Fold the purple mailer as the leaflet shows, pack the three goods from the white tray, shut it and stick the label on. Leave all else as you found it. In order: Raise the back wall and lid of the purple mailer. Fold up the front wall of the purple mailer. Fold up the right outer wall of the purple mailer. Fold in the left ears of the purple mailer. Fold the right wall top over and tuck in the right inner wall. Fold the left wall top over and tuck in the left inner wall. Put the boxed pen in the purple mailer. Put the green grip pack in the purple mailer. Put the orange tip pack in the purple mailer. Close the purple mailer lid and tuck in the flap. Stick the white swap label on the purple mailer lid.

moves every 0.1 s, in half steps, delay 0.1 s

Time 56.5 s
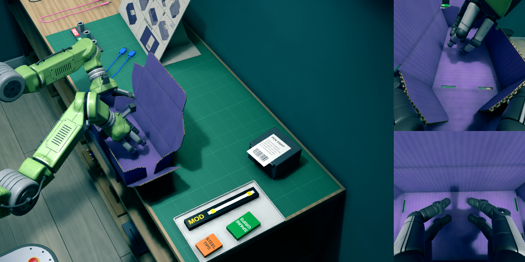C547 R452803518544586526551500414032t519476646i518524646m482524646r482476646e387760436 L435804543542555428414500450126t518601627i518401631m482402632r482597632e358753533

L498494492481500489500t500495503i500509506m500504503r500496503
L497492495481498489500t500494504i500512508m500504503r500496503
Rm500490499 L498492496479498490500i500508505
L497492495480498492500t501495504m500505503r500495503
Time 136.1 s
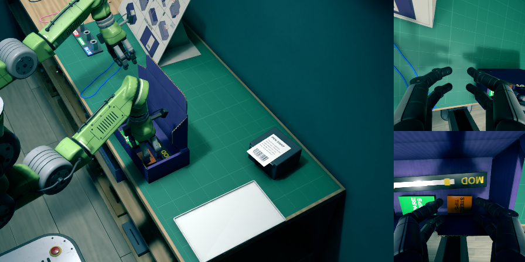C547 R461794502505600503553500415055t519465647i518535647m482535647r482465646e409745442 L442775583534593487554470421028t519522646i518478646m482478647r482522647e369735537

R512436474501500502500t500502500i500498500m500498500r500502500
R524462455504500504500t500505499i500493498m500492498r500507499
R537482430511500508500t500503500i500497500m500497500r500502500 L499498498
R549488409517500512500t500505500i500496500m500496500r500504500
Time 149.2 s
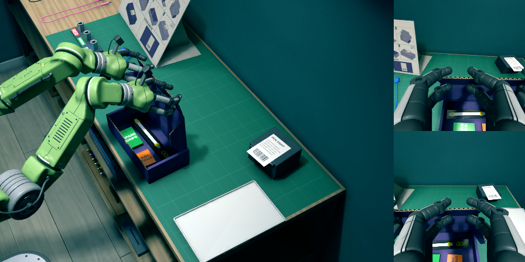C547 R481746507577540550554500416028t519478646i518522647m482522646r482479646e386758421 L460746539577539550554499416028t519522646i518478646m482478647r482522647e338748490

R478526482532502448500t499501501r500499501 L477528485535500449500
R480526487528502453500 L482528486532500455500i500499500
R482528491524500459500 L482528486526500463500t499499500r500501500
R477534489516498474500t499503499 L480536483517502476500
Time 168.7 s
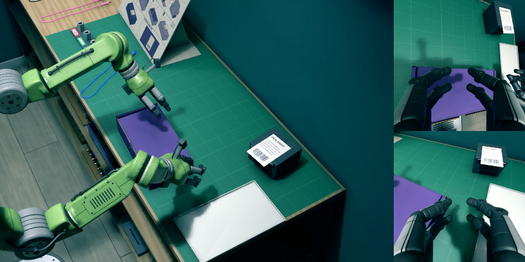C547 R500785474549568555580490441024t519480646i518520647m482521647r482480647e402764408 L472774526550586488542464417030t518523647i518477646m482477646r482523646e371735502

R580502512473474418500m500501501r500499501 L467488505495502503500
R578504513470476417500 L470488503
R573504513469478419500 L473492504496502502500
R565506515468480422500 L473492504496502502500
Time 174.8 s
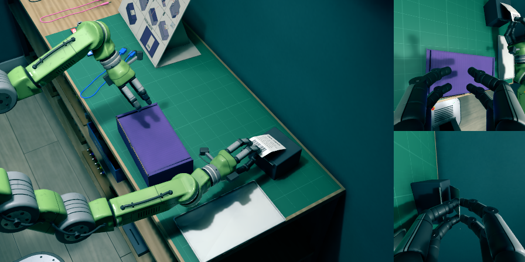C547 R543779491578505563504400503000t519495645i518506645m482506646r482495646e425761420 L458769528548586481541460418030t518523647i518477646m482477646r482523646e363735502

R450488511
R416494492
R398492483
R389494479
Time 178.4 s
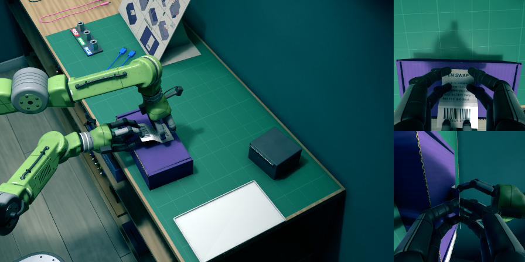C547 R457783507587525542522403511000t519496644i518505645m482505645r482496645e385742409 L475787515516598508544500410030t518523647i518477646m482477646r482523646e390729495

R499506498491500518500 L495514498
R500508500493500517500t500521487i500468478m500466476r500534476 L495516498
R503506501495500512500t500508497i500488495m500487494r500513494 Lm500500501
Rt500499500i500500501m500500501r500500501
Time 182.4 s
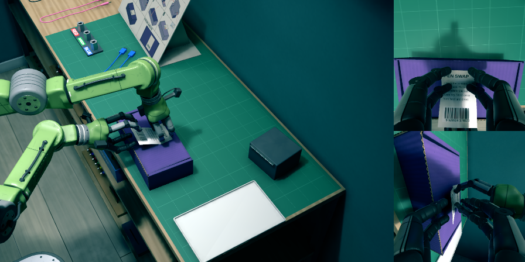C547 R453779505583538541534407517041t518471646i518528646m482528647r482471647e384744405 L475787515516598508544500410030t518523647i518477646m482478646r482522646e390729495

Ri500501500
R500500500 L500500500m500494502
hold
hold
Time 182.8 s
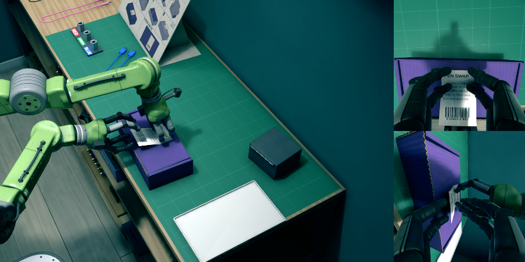C547 R452779504583538541534407517043t518470647i518530647m482530647r482470647e384744405 L475787515515599507544500410030t518523647i518477646m482475647r482525648e390729496

R497498499
Lm500498500r500502500
hold
R494500496 L497510499m500499500r500501500
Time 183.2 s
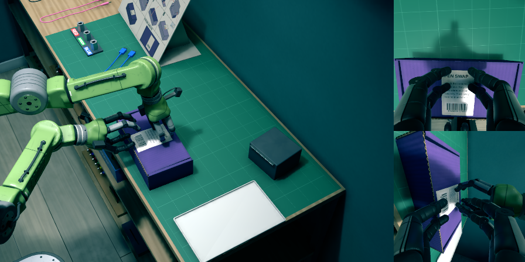C547 R452779504583538541534407516043t518470647i518530647m482530647r482470647e384743404 L475787515516598508544500410030t518523647i518477646m482474647r482526648e390729495

R485500492 L496520500
R476498487 L495522498m500501500r500499500
R473496486
R482498491
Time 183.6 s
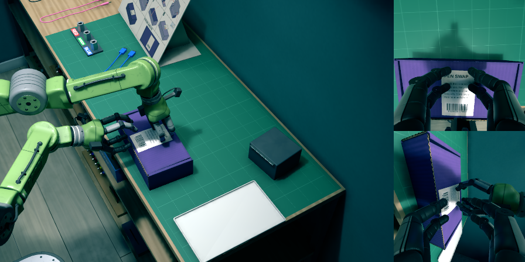C547 R449779503583537541534407516043t518470647i518530647m482530647r482470647e383743403 L475787515516598508544500410030t518523647i518477646m482474647r482526647e389729495

Lm500502501r500498501
R497500499 Lm500503501
Lm500504501r500497501
R500498500
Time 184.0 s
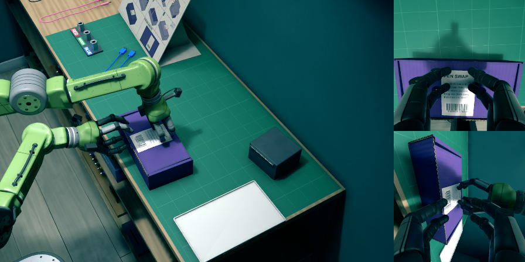C547 R447779502583538541534407516043t518470647i518530647m482530647r482470647e383744401 L475787515516598508544500410030t518523647i518477646m482474647r482526647e390729495

R515492481 L496516500m500505500r500496500
R534484456 L496508500
R559484429 L502504504m500506500r500495500
R579484412 L512500505
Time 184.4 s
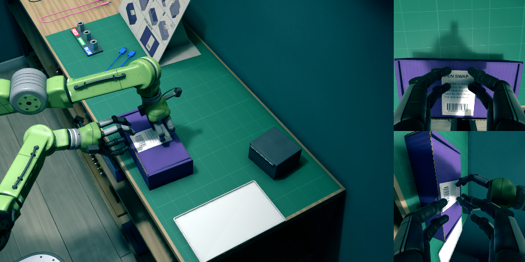C547 R452777496583538541534407517043t518470647i518530647m482530647r482470647e381743394 L475787515515599507544500410030t518523647i518477646m482476647r482525647e390729496

R594484409 L518502509r500496500
R598482418 L521506510m500501500
R586484435 L513512509m500499500
R568486453 L504520504m500498500r500501500
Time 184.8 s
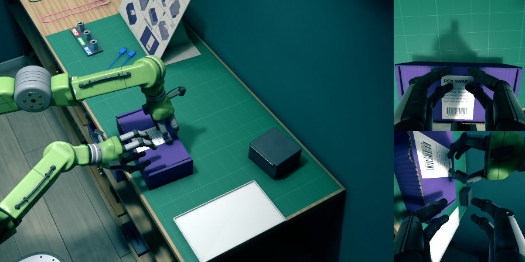C547 R471773479583538541534407516043t518470647i518530647m482530647r482470647e376743389 L479787516515599508544500410030t518523647i518477646m482481646r482519646e394727497

R540492473 L499522503m500497500r500503500
R517496489 Lm500496501r500504501
L496514502r500504501
L496506502m500495502r500505502
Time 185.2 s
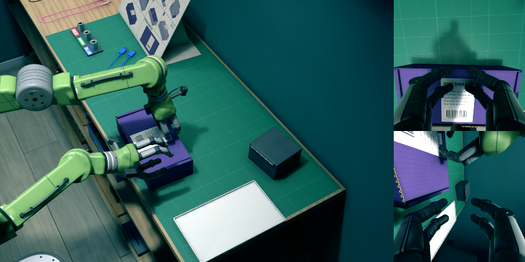C547 R478772474583538541534407516043t518470647i518530647m482530647r482470647e375743391 L479787517516598507544500410030t518523647i518477646m482481645r482519645e394727497

L479500493m500494502r500506502
L458496483m500493503
L442500473r500505502
L441506471
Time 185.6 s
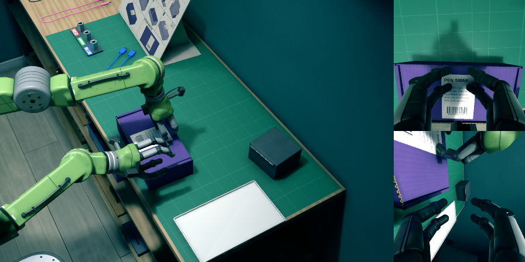C547 R478772474583538541534407516043t518470647i518530647m482530647r482470647e375743390 L475787515516598508544500410030t518523647i518477646m482476647r482524647e387730495

L457512481r500499500
L480520492r500498499
L495522498m500499500r500498499
L496520500r500498499
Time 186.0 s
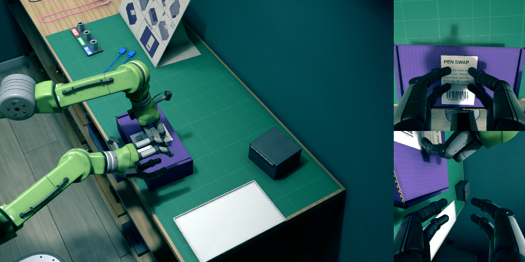C547 R478772474583537541534407516043t518470647i518530647m482530647r482470647e375743391 L468787511517598508544500410030t518523647i518477646m482475647r482524647e383732493

L496514500m500500501r500498500
L494506501m500501501
L481500494r500497500
L466496486m500502501
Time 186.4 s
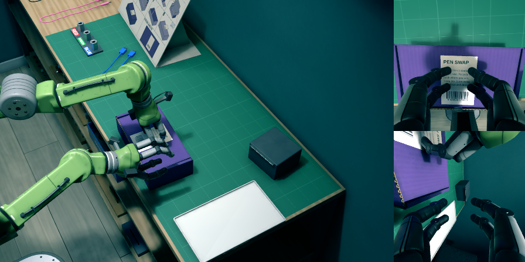C547 R478772474583538541534407516043t518470647i518530647m482530647r482470647e375743391 L468787511515598508544500410030t518523647i518477646m482475647r482523646e382732493

L456498479r500499500
L456502479m500501500
L468510485r500501500
L486516494
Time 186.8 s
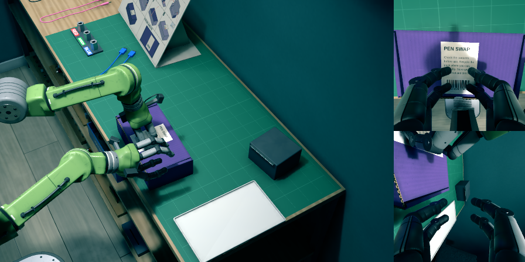C547 R478772474583538541534407516043t518470647i518530647m482530647r482470647e375743390 L461787508516598508544500410030t518523647i518477646m482477647r482522646e375734491

L496518500
L498516501m500499500
L498504501r500501501
L498490501m500499501
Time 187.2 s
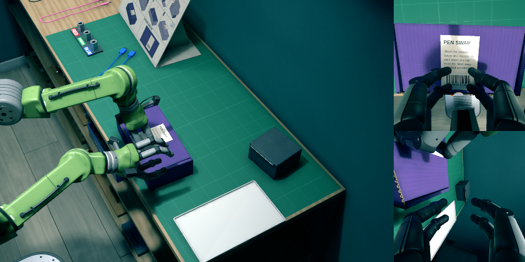C547 R478772474583538541534407516043t518470647i518530647m482530647r482470647e375743391 L460788507516598508544500410030t518523647i518477646m482478646r482522646e374734491

L497472504499500498500
L496452506498500496500
L491450522496500497500
L485456541494500496500
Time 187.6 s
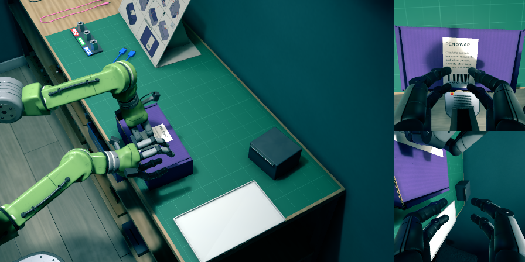C547 R478772474583538541534407516043t518470647i518530647m482530647r482470647e375743391 L459781508517598507544499410030t518523647i518477646m482477647r482523647e373731492

L477470567491500495500
L468484589489500492500
L462492604487500491500
L458494610487500491500
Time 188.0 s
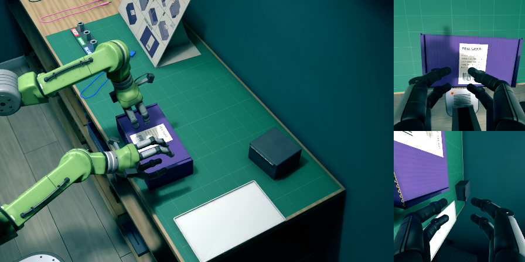C547 R478772474583538541534407516043t518470647i518530647m482530647r482470647e375743391 L456776520520598501544492411030t518523647i518477646m482477647r482523647e371730496

L459494607489500492500
L462496599490498494500
L468496580493498495500
L475496563496500496500
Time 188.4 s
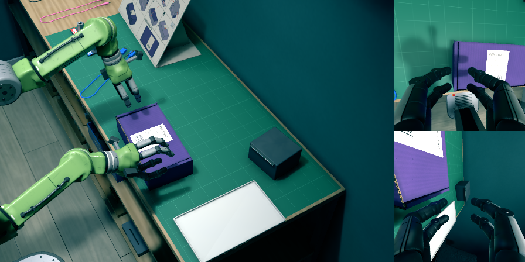C547 R478772474583538541534407517043t518470647i518530647m482530647r482470647e375743391 L447775544526596492544481412030t518523647i518477646m482477647r482523647e367729508

L485496537
hold
hold
hold
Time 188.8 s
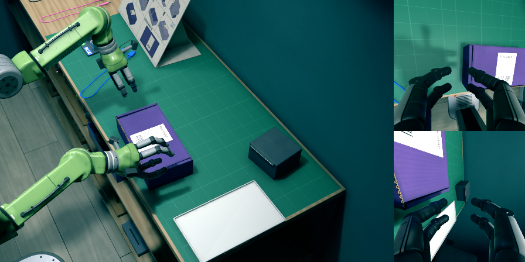C547 R478772474583538541534407517043t518470647i518530647m482530647r482470647e375743391 L445775550528596490543479412030t518523647i518477646m482477647r482523647e367729510

hold
hold
R497500499
R497502499
hold
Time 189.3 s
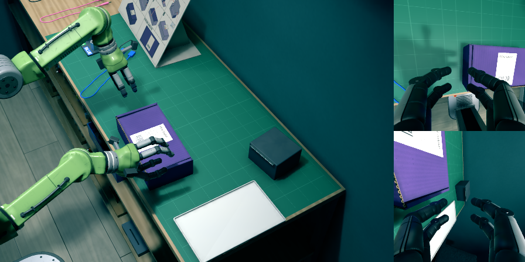C547 R478772474583538541534407517043t518470647i518530647m482530647r482470647e375743390 L445775550528596491543479412030t518523647i518477646m482477647r482523647e367729510

hold
hold
hold
hold
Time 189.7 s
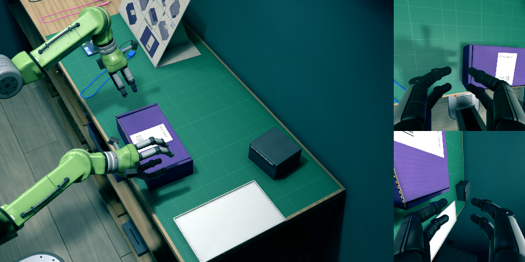C547 R478772474583538541534407517043t518470647i518530647m482530647r482470647e375743390 L445775550528596491543479412030t518523647i518477646m482477647r482523647e367729510

hold
hold
hold
hold
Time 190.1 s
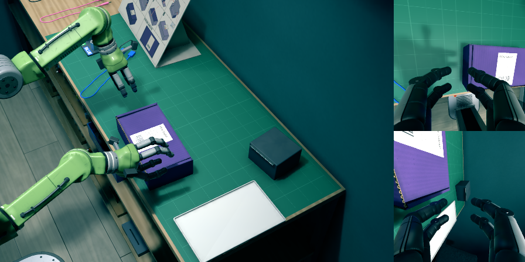C547 R478772474583538541534407517043t518470647i518530647m482530647r482470647e375743390 L445775550528596491543479412030t518523647i518477646m482477647r482523647e367729510

done
